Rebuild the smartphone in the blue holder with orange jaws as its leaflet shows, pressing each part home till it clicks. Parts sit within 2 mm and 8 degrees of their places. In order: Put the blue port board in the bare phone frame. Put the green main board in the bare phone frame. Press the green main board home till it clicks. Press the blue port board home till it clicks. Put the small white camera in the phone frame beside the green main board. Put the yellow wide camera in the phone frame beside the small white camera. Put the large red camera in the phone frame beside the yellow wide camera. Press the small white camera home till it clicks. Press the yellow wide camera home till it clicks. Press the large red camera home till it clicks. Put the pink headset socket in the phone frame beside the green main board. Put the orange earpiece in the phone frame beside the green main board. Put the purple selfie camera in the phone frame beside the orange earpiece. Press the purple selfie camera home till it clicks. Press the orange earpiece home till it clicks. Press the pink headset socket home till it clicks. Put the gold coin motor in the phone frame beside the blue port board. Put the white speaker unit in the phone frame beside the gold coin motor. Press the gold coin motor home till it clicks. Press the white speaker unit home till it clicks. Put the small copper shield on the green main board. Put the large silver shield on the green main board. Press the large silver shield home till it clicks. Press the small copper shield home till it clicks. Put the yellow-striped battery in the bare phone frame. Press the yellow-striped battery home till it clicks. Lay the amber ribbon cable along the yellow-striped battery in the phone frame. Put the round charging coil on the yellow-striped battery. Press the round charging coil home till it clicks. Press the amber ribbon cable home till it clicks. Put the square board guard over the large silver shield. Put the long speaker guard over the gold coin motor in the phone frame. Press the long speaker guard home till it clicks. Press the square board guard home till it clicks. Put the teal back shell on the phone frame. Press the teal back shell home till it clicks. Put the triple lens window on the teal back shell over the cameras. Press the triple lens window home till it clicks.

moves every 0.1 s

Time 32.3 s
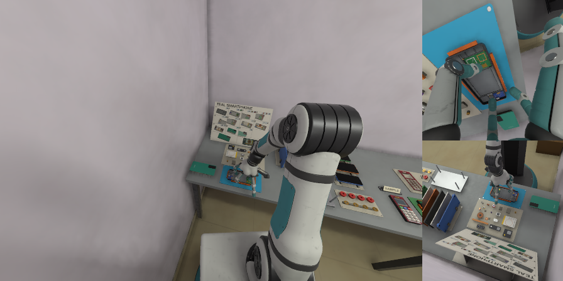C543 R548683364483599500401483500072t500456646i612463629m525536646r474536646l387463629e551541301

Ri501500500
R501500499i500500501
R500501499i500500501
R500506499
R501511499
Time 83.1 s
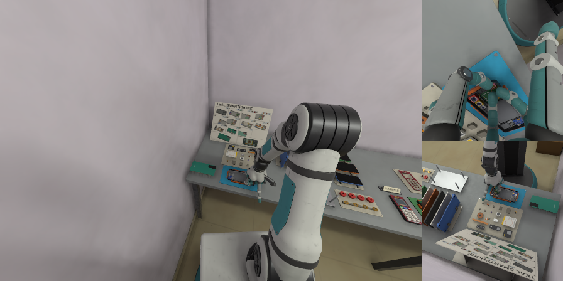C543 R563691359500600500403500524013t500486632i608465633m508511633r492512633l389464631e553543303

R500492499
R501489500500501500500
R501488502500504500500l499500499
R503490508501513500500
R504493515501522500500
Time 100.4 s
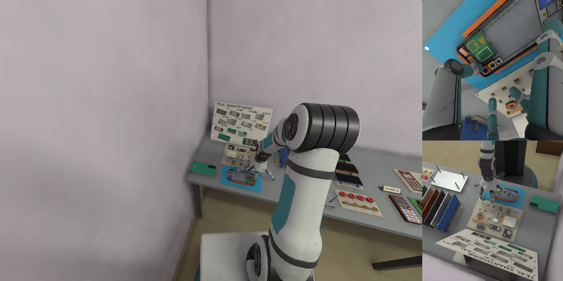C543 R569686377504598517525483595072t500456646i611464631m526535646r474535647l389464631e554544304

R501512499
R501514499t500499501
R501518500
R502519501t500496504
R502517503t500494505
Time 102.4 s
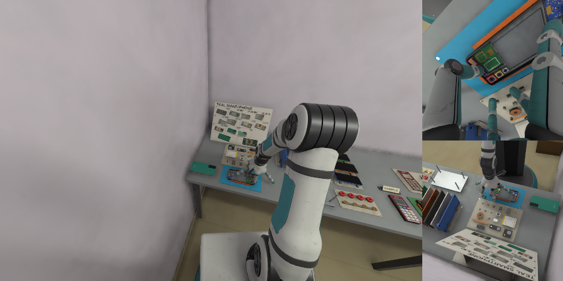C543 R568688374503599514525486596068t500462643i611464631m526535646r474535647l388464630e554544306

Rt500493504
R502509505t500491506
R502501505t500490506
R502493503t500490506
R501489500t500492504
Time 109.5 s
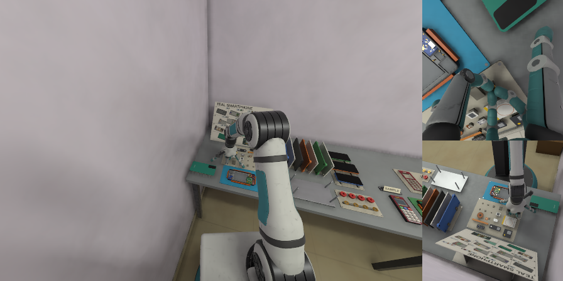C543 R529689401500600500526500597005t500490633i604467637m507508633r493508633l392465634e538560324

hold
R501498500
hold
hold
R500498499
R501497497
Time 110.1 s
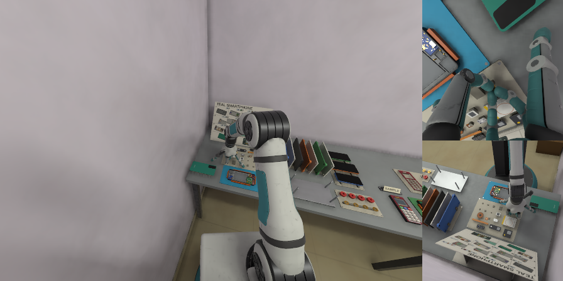C543 R529689402500600500526500597005t500490633i603467638m507508633r493508633l393466635e538560324

R501496492500499500500
R503495477500494500500
R505496459500488500500
R507497447500485500500
R507499446500485500500
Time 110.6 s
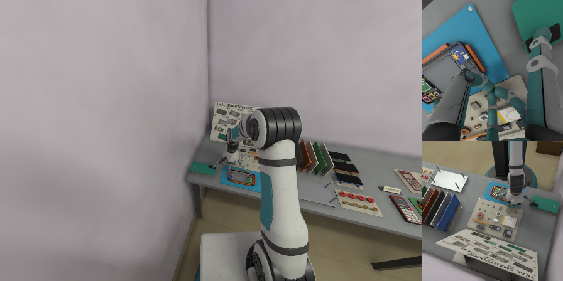C543 R530687389500600500515499599005t500490633i603467638m507508633r493508633l393466635e539551315

R506502461500489500500
R504504478499494500500
R502506491499498500500
R501506497
R500505499r503499499l501500500
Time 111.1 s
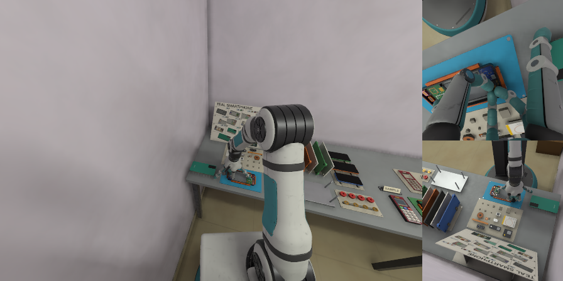C543 R532690375500600500501500600005t500490633i603467638m507508633r493508633l393466635e540548311

R500503500
R501501500
Rr502498498l504501503
hold
hold
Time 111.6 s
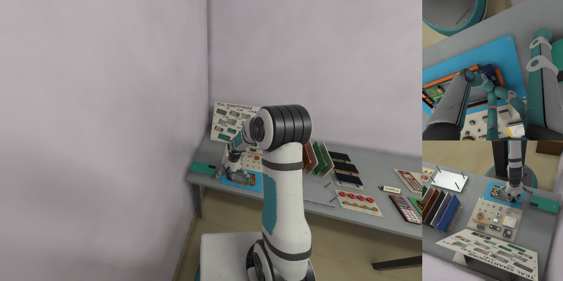C543 R532691375500600500501500600005t500490632i603467638m507508633r493508633l397467637e539548312

Rt500501499i502499499m499499499r501499499l500500499
Rt500501500i501500500m500500501r501500500l497499498
Rt500499500m500501500r500501500
Rm501501500r499501500
Rt500498500m501502500r499502500
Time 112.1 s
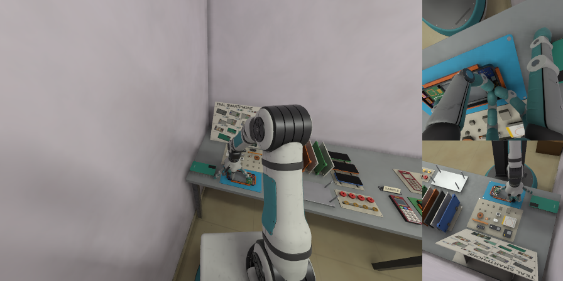C543 R532691375500600500501500600006t500490633i603467638m507509633r493509633l395466636e539548312

Rt500496500i506498495m501503500r498503500l497499497
Rt500497500i505498496l495498495
Ri505498496
R501498499i505498496
R501495499i504498496
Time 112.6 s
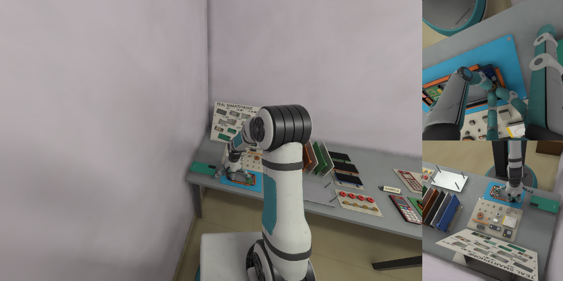C543 R532691375500600500501500600013t500486633i607466635m508511632r491512633l390464631e539548312

R503493502500496500500i504498496l499500499
R506492507500490500500l498500499
R512494516500480500500t500497500m502503500r499503499l498499499
R520497525500468500500t500493500m504506500r497506499
R525499533500459500500t500493500i504499496m504506500r496506500
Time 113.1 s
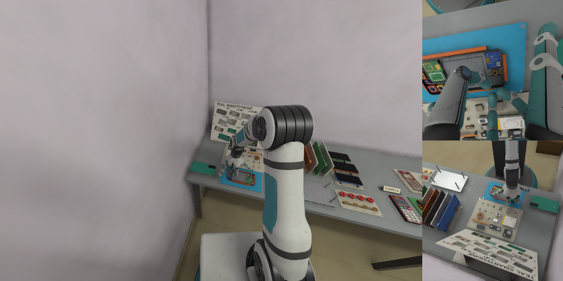C543 R537688382500600500472500596018t500483633i608465634m510514632r490514632l387463629e542550314

R527499536500455500500
R527499537500454500500i506498494
R527499536501454500500
R525499533501458500500l499500499
R518499524501469500500i504499496
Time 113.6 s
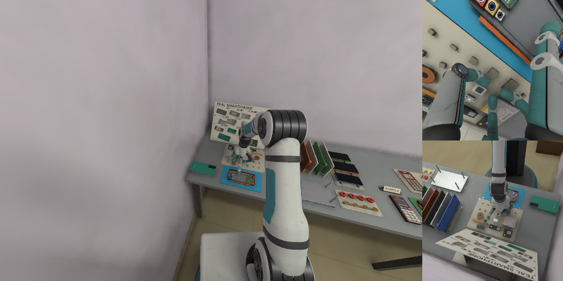C543 R551688401500600500411500545028t500478633i610464632m513518633r487518633l388463630e548559324

R511499514500481500500
R506499506500490499500i504499496
R503499503501495499500
R501499501501498500500i504499496
hold
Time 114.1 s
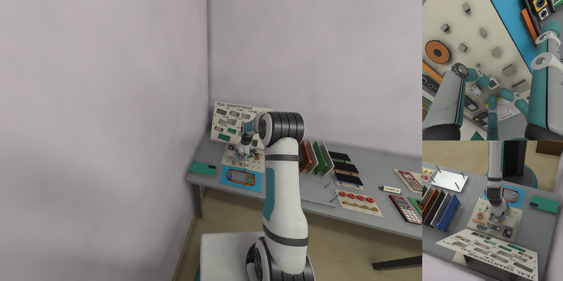C543 R554688406500600500404500526028t500478633i610464632m513518633r487518633l389464631e549562326

hold
R501501499
R501504499
R501505499
R500505499
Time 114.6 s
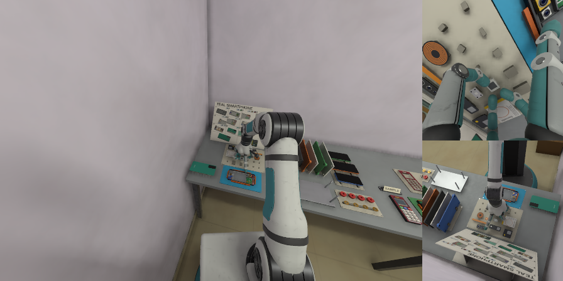C543 R554690406500600500404500526028t500478633i610464632m513518633r487518633l389464631e549562327

R500503499
R500502499
hold
R501500499t500503500i503499497m498497500r502497500
Rt500505500m497496500r503495500
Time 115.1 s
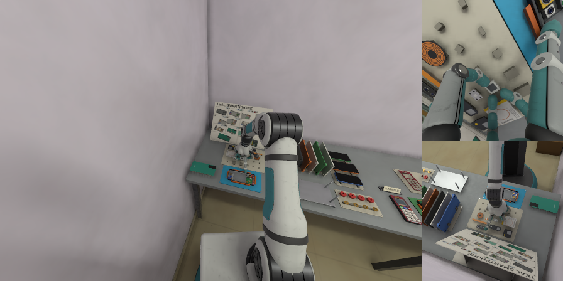C543 R554691406500600500404500527027t500479633i610464632m513517633r487518633l389464631e549563327

Rt500505500m497496500
Rt500500499m500499499r501499499
Rt500502497i501500499m499498497r501498497l501500500
Rt500502498i499500501m499498498l502501502
R500499499i498500502r501498498l503501502
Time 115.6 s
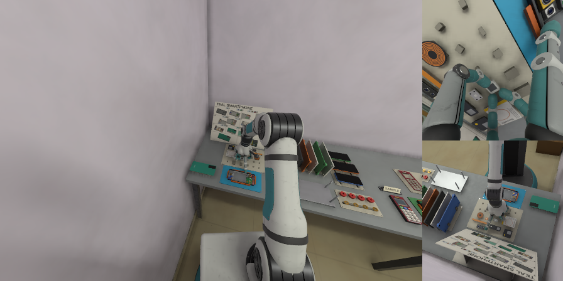C543 R554691406500600500404500527023t500480632i610465632m512516632r489516633l390464632e549563327

R500497499l501501501
R501495499i498501502l501500501
R501493499
R501494499
R500496499
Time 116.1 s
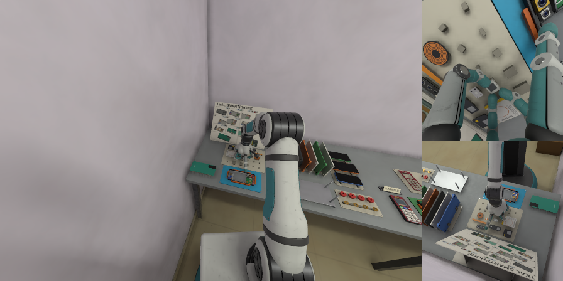C543 R554689406500600500404500527023t500480633i607465634m512516633r488516633l394465635e549562326

R500497499
hold
hold
hold
R498498496
R493496490
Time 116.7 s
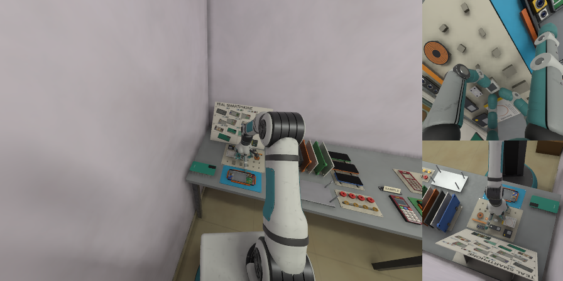C543 R553688405500600500404500527023t500480633i607465634m512516633r488516633l393465635e549561326

R481496475
R470497461
R463498453
R463499453
R471501463i499500501r501499499
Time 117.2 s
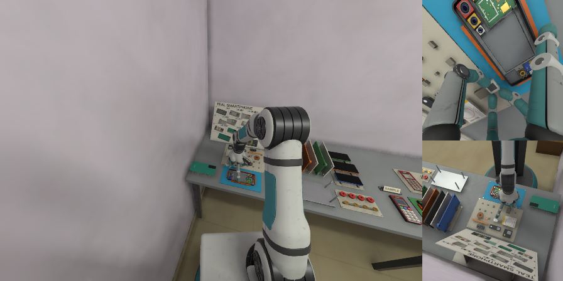C543 R538687386500600501404500527023t500480633i607465634m512516633r488516633l393465635e542551315

R482502476
R492504489
R498506496
R501506499
R502504500
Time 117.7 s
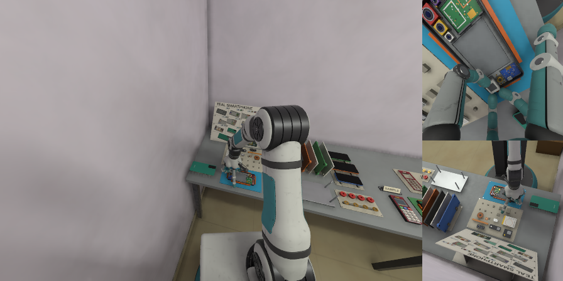C543 R533690380500600500404500527023t500480633i607465635m512516633r488516633l393465635e540550314

hold
hold
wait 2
Rr500499500
Rt500501500m500499500
Rt500499500m500501500r500501500
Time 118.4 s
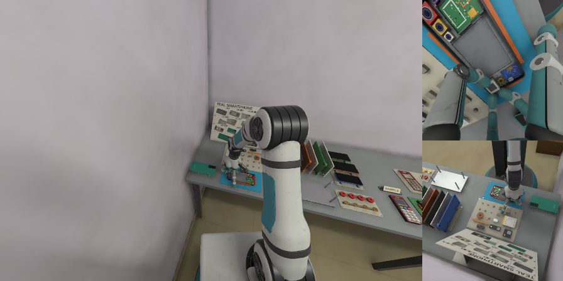C543 R533691380500600500404500527023t500480633i606465635m512516633r488516633l393465635e540550314

Rm501501500r500501500
Rt500498500r499501500
Ri503499498m501501500r499501500l497499498
Ri504499496m501501500l496499496
R500496499i504499496l496499496
R500492499
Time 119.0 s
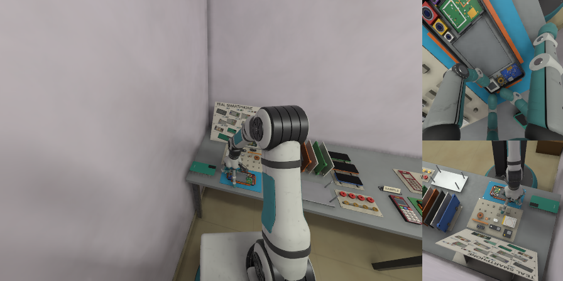C543 R533690380500600500404500527027t500478633i607465634m513517633r487517633l392465634e540550314

R501487499i507498494
R500485499t500499500m501501500r499501500
R498486498500500502500t500495500m503504500r497504500
R494489498501500503500t500492500i503499497m504506500r495507500
R492494497501499504500t500490501m506508501r494509501
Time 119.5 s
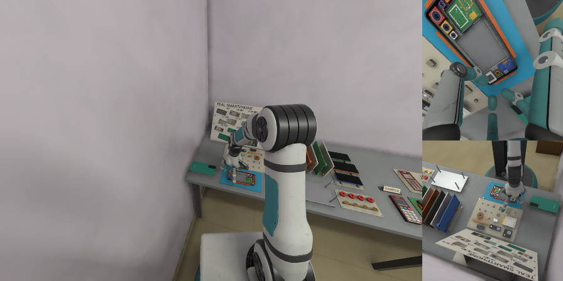C543 R531684380498600501404498527035t500474633i612464630m515521633r485521633l393465635e540547310

R489497497502499505500t500489506m507509506r493509506
R488499496502500506500t500489509m507510509r493509509
R487500496501500507500t500489512m507510512r494508511
R488500496501500506500i502499498r495507508
R490499497502500505500
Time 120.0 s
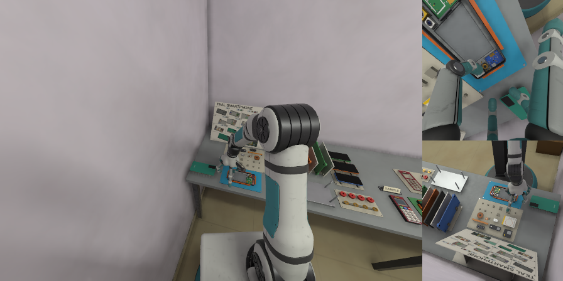C543 R524684379488599503404487526070t500457646i612464630m526535645r475534645l393465635e540546308

R492499497501500504500
R495499498501500503500i500500499r500500501
R498499499
R500499499500500501500
hold
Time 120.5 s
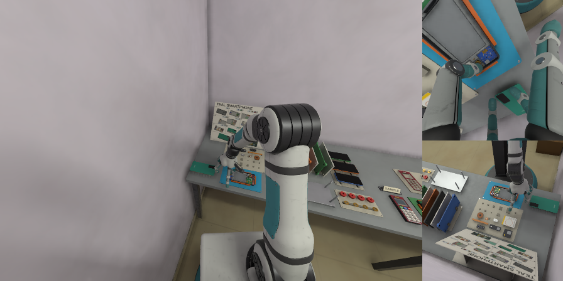C543 R521683378484599505405483526072t500456647i610464632m526536647r474536647l393465635e540545308

Ri502499498
Ri502499498
hold
Ri504499496
hold
Ri503499498
hold
R501498500500499500500i504499496
Ri503499497
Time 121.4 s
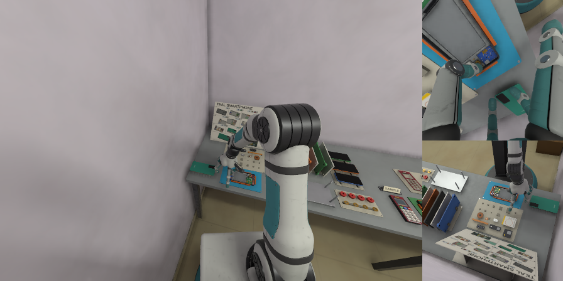C543 R522683378483599505405483525072t500456647i611464631m526536647r474536647l393465635e540545308

R501500499
R501504499
R501508499
R501511499
R501512499
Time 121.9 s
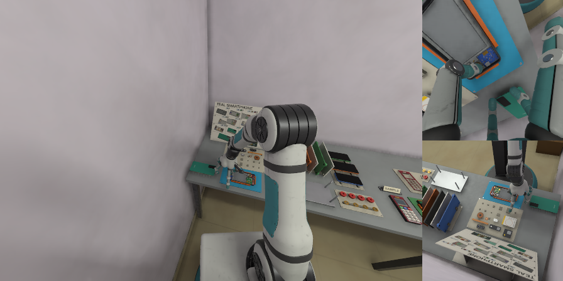C543 R522686378484599504405483525071t500457646i613464629m526536647r474536647l393465635e540547310

R500514499
R499518500t500497501
R498519500t500495503
Rt500492504
R496509500t500490506
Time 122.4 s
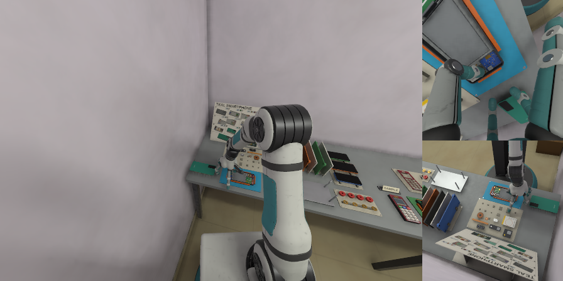C543 R522688379487599504404487525068t500463642i613463629m526536647r474536647l393465635e538548313

R495500500t500489506
R497492500t500488506
R499488500t500490504
R503489505
R505493510t500503499
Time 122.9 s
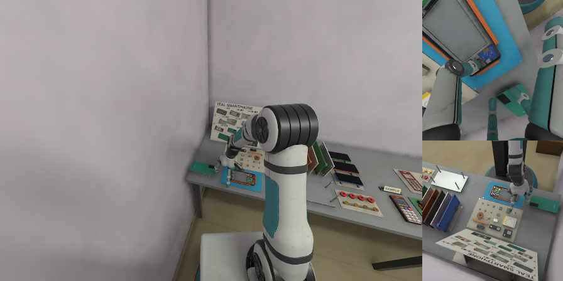C543 R522683379484599504405484525077t500449649i613463629m526536647r474536647l393465635e540546309

R504498510t500506497
R503500507
R502503503
R501507500t500501500
R501510499
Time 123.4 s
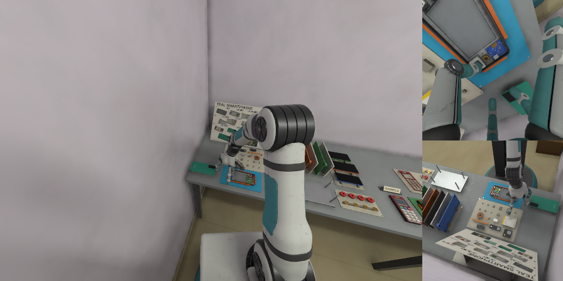C543 R523685383483599504405483525073t500455647i613463629m526536647r474536647l393465635e540548311

R501512499
R500514500
R499518500
R498519500t500496502
Rt500494504
